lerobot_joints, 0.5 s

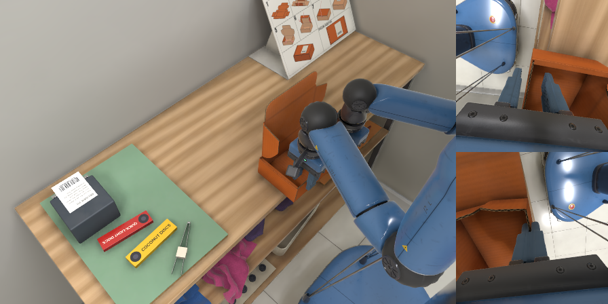R joints -31 -8 106 0 -98 -56, 341 -59 52, 0 0 -100, -100 6 0, 2. L joints -24 -9 112 1 -102 -70, 353 93 79, 0 -1 -100, 100 -6 0, 34. Torso joints 790. Base. Camera 94 630 890, 44 -45 -78, -72 -69 -1
{"right_j1.pos": -31.1, "right_j2.pos": -8.2, "right_j3.pos": 105.9, "right_j4.pos": -0.2, "right_j5.pos": -97.6, "right_j6.pos": -55.7, "right_grip.pos": 3, "left_j1.pos": -23.8, "left_j2.pos": -9.1, "left_j3.pos": 111.6, "left_j4.pos": 0.6, "left_j5.pos": -102.1, "left_j6.pos": -69.5, "left_grip.pos": 37, "t1.pos": 789.5, "forward.pos": 0.0, "left.pos": 0.0, "turn_left.pos": 0.0}

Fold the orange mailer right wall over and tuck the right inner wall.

{"right_j1.pos": -30.7, "right_j2.pos": -7.6, "right_j3.pos": 110.2, "right_j4.pos": -0.2, "right_j5.pos": -102.6, "right_j6.pos": -56.1, "right_grip.pos": 27, "left_j1.pos": -24.6, "left_j2.pos": -9.0, "left_j3.pos": 106.4, "left_j4.pos": 0.1, "left_j5.pos": -97.6, "left_j6.pos": -68.8, "left_grip.pos": 0, "t1.pos": 789.5, "forward.pos": 0.0, "left.pos": -0.1, "turn_left.pos": 0.0}
